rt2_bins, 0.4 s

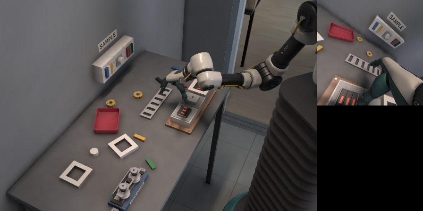R 412 -399 90, 0 0 -100, 54 -84 0, 96, tips 15 -12 123, 24 105 125, 6 106 126, -10 40 66, -22 39 60. Base. Camera 861 589 1042, -26 -68 -68, -93 36 0

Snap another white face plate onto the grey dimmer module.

0 129 128 128 128 128 128 0 128 128 128 128 128 128 128 128 128 128 128 128 128 128 128 181 137 119
